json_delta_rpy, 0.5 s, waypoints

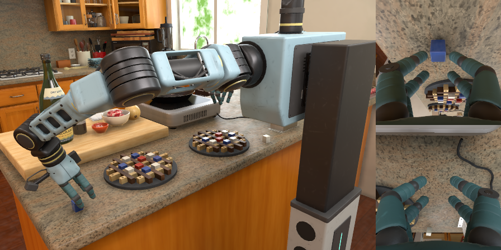R 534 -233 120, -1 0 -100, 3 -100 0, 34, tips 19 -25 131, 19 25 131, -19 25 131, -19 -25 131. L 301 555 37, 1 -37 -93, 100 2 0, 32, tips 18 24 131, 19 -24 131, -19 -24 131, -19 24 131. Base. Camera -427 784 469, 73 -61 -32, -65 -76 -2

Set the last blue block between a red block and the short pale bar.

{"right": {"position": {"x": 0.0, "y": 0.2, "z": 0.1}, "thumb": {"thumb_x": 0.0, "thumb_y": -0.3, "thumb_z": -0.5}, "index": {"index_x": 0.0, "index_y": 0.1, "index_z": -0.1}, "middle": {"middle_x": 0.0, "middle_y": -0.7, "middle_z": -0.6}, "ring": {"ring_x": 0.0, "ring_y": -0.3, "ring_z": -0.2}}, "left": {"position": {"x": 0.1, "y": 0.3, "z": -1.1}, "rotation": {"roll": 0.1, "pitch": 0.0, "yaw": 0.0}, "grip": 0.20, "thumb": {"thumb_x": 0.0, "thumb_y": -5.0, "thumb_z": 0.0}, "index": {"index_x": 0.0, "index_y": 5.0, "index_z": 0.0}, "middle": {"middle_x": 0.0, "middle_y": 5.0, "middle_z": 0.0}, "ring": {"ring_x": 0.0, "ring_y": -4.0, "ring_z": 0.0}}, "base": {"forward": 0.1, "left": 0.2, "turn_left": 0.0}}
